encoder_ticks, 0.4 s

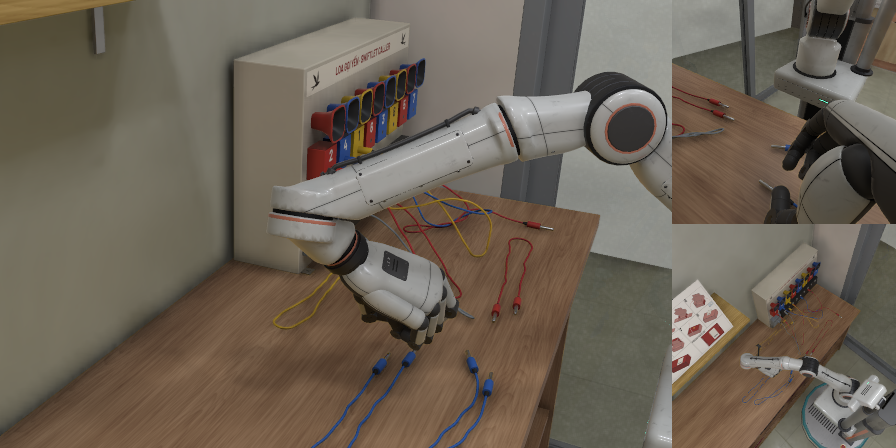R joints -30 44 71 -67 140 150, 546 161 67, 13 -45 -88, -96 -28 0, 11, tips 24 44 154, 25 90 157, 9 62 105, -14 57 94, -30 56 84. Torso joints 425. Base. Camera 173 1243 684, 39 -84 -37, -90 -43 4
1708,2547,2852,1282,3639,3758,11,24,44,154,25,90,157,9,62,105,-14,57,94,-30,56,84,425,0,0,2048

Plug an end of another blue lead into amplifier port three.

1695,2617,2761,1290,3703,3770,11,24,44,154,25,89,157,8,62,105,-14,57,94,-30,56,83,425,0,0,2048
